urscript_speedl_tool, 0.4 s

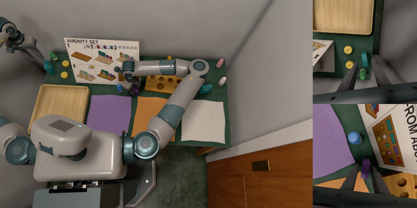R -134 1111 495, 0 100 0, 54 0 84, 39. L -697 983 641, 0 100 0, -99 0 -15, 44. Base. Camera 1161, 0 94 34, 100 0 0

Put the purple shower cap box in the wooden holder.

speedl(in_tool([0.000, 0.001, 0.000, 0.01, 0.00, 0.00]), a=5) # right
rq_move(192) # right
speedl(in_tool([0.000, 0.000, 0.000, 0.00, 0.00, 0.00]), a=5) # left
rq_move(167) # left
set_base([0.000, 0.000, 0.000])
